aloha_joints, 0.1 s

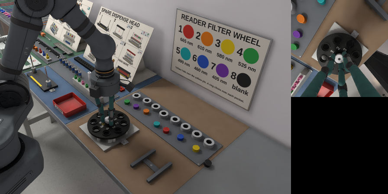R joints -25 66 18 125 -11 42 159, 423 -126 55, 1 0 -100, -52 -86 0, 27. Torso joints 729. Base. Camera -197 -570 705, 73 35 -59, 44 -90 3
[-0.435, 1.152, 0.322, 2.185, -0.187, 0.729, 2.780, 0.21, 0.729, 0.000, 0.000, 0.000]

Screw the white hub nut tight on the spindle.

[-0.433, 1.147, 0.319, 2.185, -0.188, 0.733, 2.760, 0.31, 0.729, 0.000, 0.000, 0.000]
